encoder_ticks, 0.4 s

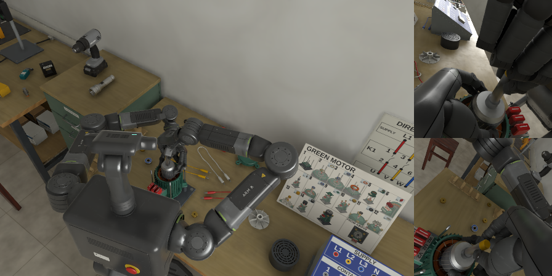R joints 126 32 -103 122 106 -45 16, 343 18 273, 0 0 -100, 30 95 0, 0, tips 15 38 123, 16 60 125, 6 44 63, -10 42 56, -22 41 51. L joints 83 22 -85 77 143 -92 -26, 345 17 196, -80 14 -58, 18 98 -1, 55, tips 13 -12 125, 24 -81 125, 6 -82 126, -10 -43 56, -22 -42 51. Torso joints 263. Base. Camera -330 -319 1225, 64 18 -75, 32 -94 5
3480,2418,877,3434,3253,1539,2231,0,15,38,123,16,60,125,6,44,63,-10,42,56,-22,41,51,2997,2295,1080,2922,3676,1002,1753,55,13,-12,125,24,-81,125,6,-82,126,-10,-43,56,-22,-42,51,263,0,0,2048

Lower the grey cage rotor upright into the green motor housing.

3483,2418,882,3431,3260,1534,2229,0,21,79,98,27,15,94,6,45,62,-11,43,56,-22,42,51,2997,2295,1078,2922,3674,1002,1753,76,15,0,125,24,-95,125,6,-96,126,-10,-41,60,-22,-41,54,263,0,0,2048
